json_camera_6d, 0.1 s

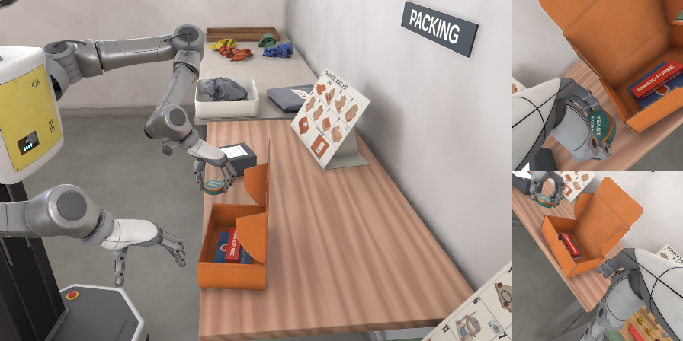R -221 197 815, 7 84 54, 88 -31 37, 104, tips 9 -10 133, 25 113 135, 7 113 136, -12 113 132. L -124 46 1174, 1 83 55, -100 -2 5, 53, tips 13 -15 134, 25 -83 135, 6 -85 135, -11 -79 132. Base. Camera 756, 1 -86 -51
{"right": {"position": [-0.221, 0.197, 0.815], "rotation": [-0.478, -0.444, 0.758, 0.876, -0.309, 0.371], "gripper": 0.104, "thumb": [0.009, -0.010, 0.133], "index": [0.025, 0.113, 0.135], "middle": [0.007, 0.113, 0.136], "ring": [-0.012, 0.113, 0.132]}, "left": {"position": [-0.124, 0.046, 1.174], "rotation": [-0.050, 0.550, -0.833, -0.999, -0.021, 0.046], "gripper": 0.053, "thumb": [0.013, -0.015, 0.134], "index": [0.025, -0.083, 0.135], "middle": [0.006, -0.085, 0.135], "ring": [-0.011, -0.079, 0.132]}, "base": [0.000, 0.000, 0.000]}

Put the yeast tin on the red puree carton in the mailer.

{"right": {"position": [-0.222, 0.197, 0.815], "rotation": [-0.477, -0.445, 0.758, 0.876, -0.309, 0.370], "gripper": 0.104, "thumb": [0.009, -0.009, 0.133], "index": [0.025, 0.113, 0.135], "middle": [0.007, 0.113, 0.136], "ring": [-0.012, 0.112, 0.132]}, "left": {"position": [-0.128, 0.076, 1.123], "rotation": [-0.053, 0.548, -0.835, -0.999, -0.022, 0.049], "gripper": 0.038, "thumb": [0.013, -0.034, 0.131], "index": [0.024, -0.073, 0.134], "middle": [0.006, -0.079, 0.134], "ring": [-0.011, -0.078, 0.131]}, "base": [0.000, 0.000, 0.000]}
